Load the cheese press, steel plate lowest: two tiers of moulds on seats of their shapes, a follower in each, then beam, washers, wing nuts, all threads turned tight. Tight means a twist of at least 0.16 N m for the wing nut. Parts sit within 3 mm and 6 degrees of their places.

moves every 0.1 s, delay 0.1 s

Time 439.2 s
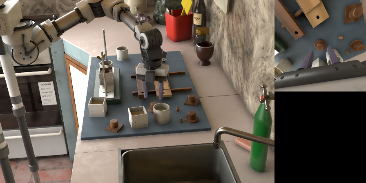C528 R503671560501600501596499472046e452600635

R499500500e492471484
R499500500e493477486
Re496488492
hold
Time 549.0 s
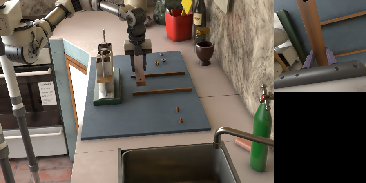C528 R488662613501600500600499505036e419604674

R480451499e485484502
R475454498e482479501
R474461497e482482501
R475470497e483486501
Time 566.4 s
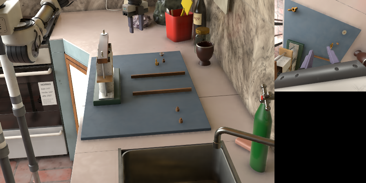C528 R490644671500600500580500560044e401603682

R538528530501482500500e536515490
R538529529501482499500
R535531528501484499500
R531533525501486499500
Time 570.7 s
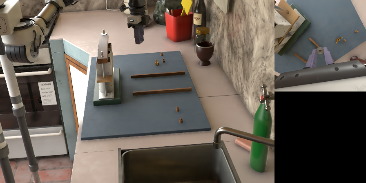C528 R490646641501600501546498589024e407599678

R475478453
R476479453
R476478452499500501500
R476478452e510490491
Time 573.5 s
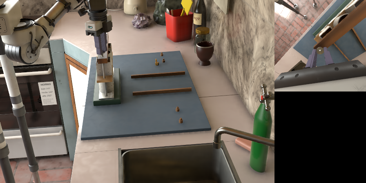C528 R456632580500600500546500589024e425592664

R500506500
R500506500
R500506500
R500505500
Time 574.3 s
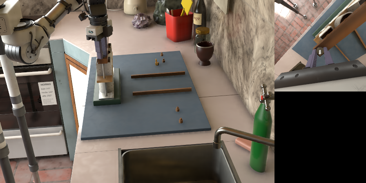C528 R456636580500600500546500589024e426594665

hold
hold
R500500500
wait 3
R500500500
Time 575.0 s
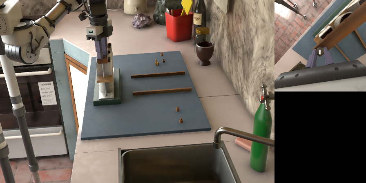C528 R456636580500600500546500589023e426594665

hold
hold
hold
R500500500500500500512
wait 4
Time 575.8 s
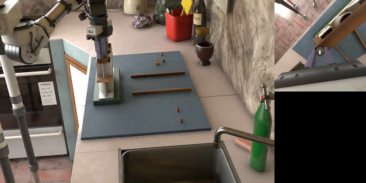C528 R456636580500600500546500589034e426594665

hold
hold
R500493500
R500483501
R506477510500503500500
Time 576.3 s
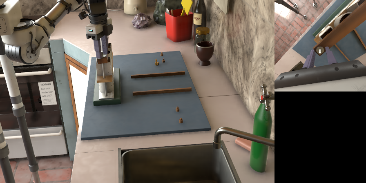C528 R456633580500600500546500589035e426594665

R514476524500507500500
R522488536500511500500
R526504543500513500500e489519517
R528516545501514500500e481510517
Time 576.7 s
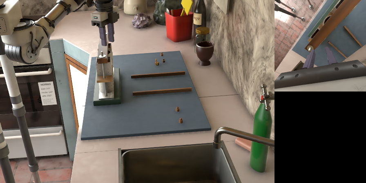C528 R463626591500600499556500583035e424597667

R527520545501514500500e480508516
R527522544500514500500e482507513
R527523545500514499500e487513512
R527523545501514499500e491514510
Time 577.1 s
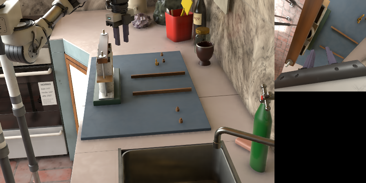C528 R475635610500600499572501569035e417601674

R527522544501514500500e491507507
R527522544500514500500e494507505
R527522545500514499500e498513505
R528523545501514499500
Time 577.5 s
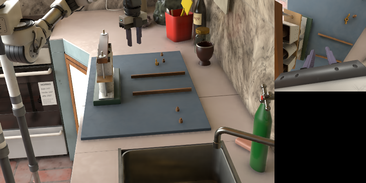C528 R487644629499600500585501553035e413606678

R528523545501513499500
R527523544501513499500
R527524543501514499500e509514499
R526526541500514500500e509514498
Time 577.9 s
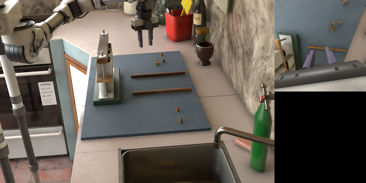C528 R499654648500600500594500535035e415614679

R525529539500512500500e510515497
R520532531501510499500
R514532522501507499500
R509526512501504499500
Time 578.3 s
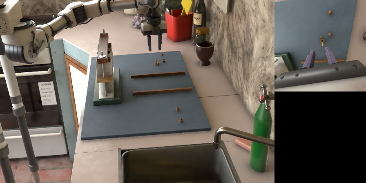C528 R509666663500600500598500519035e420621678

R504519504
R501511500
hold
hold
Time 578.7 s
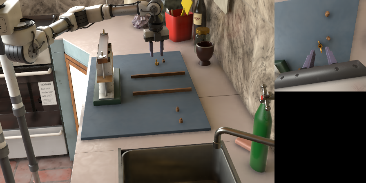C528 R511673665500600501599500516035e421626678

hold
hold
R500508500
R500515500e499506501
R500521500500499500500e499506501
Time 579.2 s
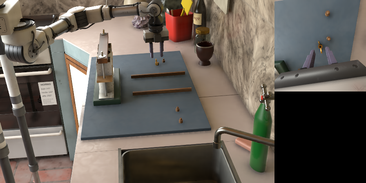C528 R510676665500600501599499516035e421626678

R500521500
R500518500
R500512500
R500506500
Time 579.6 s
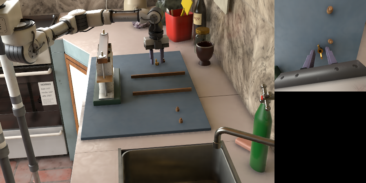C528 R511684666500600501598499517035e420630679

hold
R500500500
R500500500500500500474
hold
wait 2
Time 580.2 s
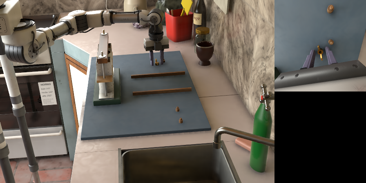C528 R511685666500600501598499517034e420631679

hold
hold
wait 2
R499491500
R498480499
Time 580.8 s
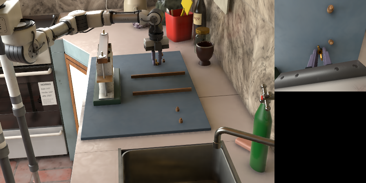C528 R511685666500600501598499517017e420631679

R491468496
R483460493e488479505
R475457491e482476507
R470458488e477479508
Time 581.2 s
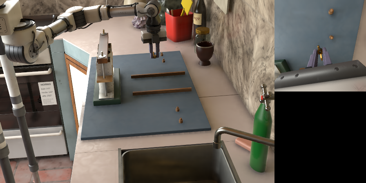C528 R506670664501600501598499517017e415622681

R467462486e475482508
R465463486e474473505
R464464485e470466503
R463464484e471472502
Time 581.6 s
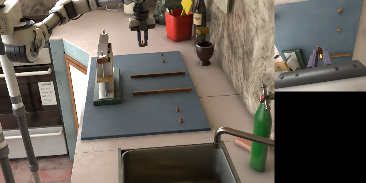C528 R493655659501600501598499517017e407615683

R463464484499501501500e474479501
R463465485e475482500
R464465485e475482499
R463465485e475482498
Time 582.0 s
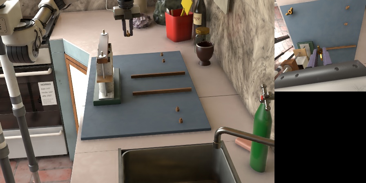C528 R477640652500600501599499516017e394604684

R462466484
R462471484
R466483486
R472496489e480498500
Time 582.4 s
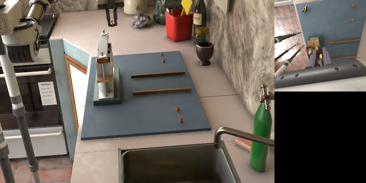C528 R461626646500600501599500516017e383598684

R483506493
R494509497
R500507500
hold
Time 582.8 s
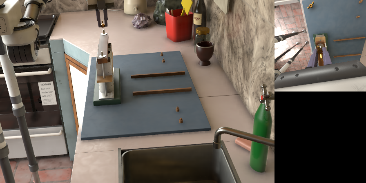C528 R453627643500600500599500516017e377599685

hold
hold
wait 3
R500501500
R500503500
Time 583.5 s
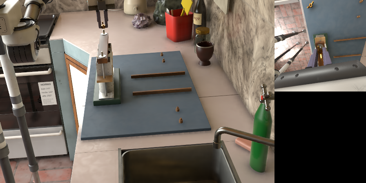C528 R453628643500600500599500516017e377599685

R500505499
R500505500
R500505500
R499506500
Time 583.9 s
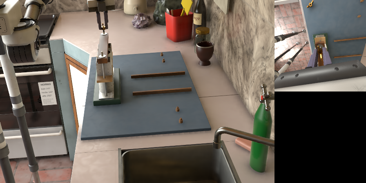C528 R453630643500600500599500516017e377600685

R500506500
R500506500
R500505500
R500505500e498500500
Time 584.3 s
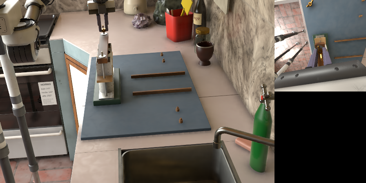C528 R453632643500600500599500516017e377602686

R500505500e498500500
R500500500e501501500
hold
hold
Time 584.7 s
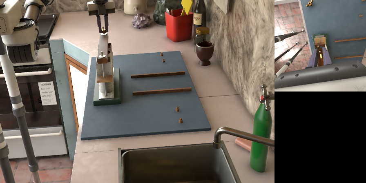C528 R453633643500600500599500516017e377602686

hold
hold
hold
R500500501500500500531
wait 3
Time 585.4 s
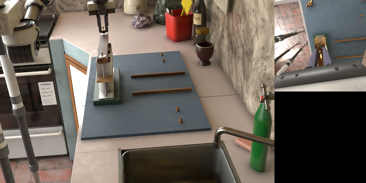C528 R453633643500600500599500516022e377602686

hold
hold
R502500500
R506499500
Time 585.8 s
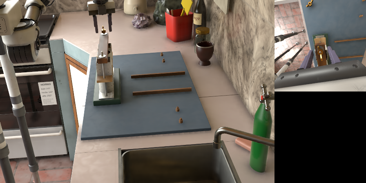C528 R453633643500600500599500516048e377602686

R506499508500496500500
R502500522500490500500
R504501528500485500500
R513501522500484500500e501494498
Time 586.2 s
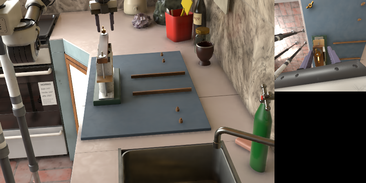C528 R455632647500600500597500523048e377602686

R521500508500484500500
R525500495501483500500
R521500484501483500500
R512500476500484499500
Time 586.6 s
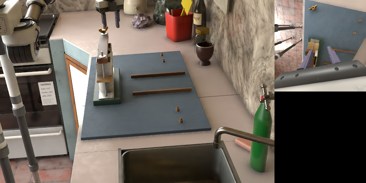C528 R462633652499600500589501546048e381599685

R500500475500484499500
R488500479500484500500e497499500
R477500489500483500500e486506504
R470500501499483500500e472505503
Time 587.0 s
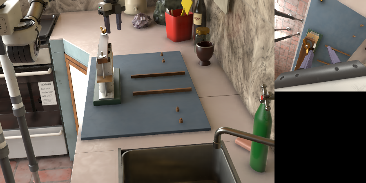C528 R463633642500600501575500566048e384596683

R469500514499484500500e464502501
R473500523500484500500e464503500
R483500527500484501500e473501499
R497500528500484501500e487498498
